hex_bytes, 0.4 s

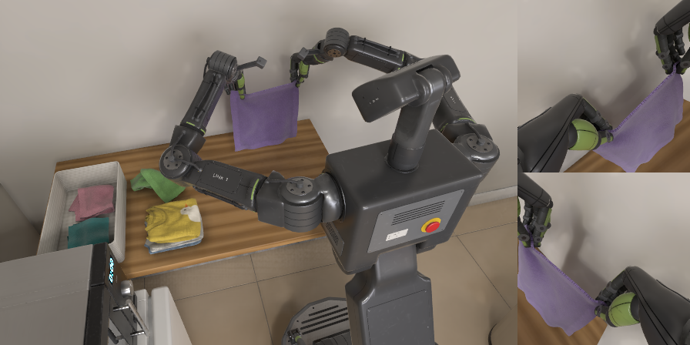R 102 675 1103, -18 98 4, -53 -13 84, 0, tips 14 37 125, 21 53 126, 4 49 126, -13 47 122, -28 49 109. L -78 677 1045, 13 98 14, 5 14 -99, 0, tips 15 -39 126, 21 -52 126, 3 -50 127, -12 -47 122, -27 -49 109. Base. Camera 1863, -2 71 71, 100 3 0

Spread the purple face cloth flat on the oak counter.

7FD81E80D800800800FF28008008008008008008008008008008008008008008007FE7EF803800800800FFF800800800800800800800800800800800800800800800800800800
